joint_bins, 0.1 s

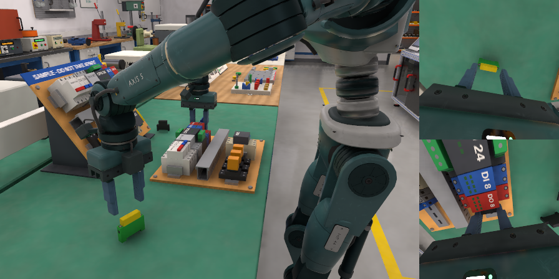R joints 77 29 -110 95 75 -65 -18, 429 -118 59, 0 -1 -100, 100 -2 0, 31. L joints 72 62 -99 89 82 -65 2, 448 381 77, 0 0 -100, -45 -89 0, 51. Torso joints 492. Base. Camera 171 865 420, 21 -91 -37, -98 -22 0

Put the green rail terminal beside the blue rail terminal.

127 126 128 127 128 128 129 51 126 127 128 127 127 130 128 118 128 128 128 128
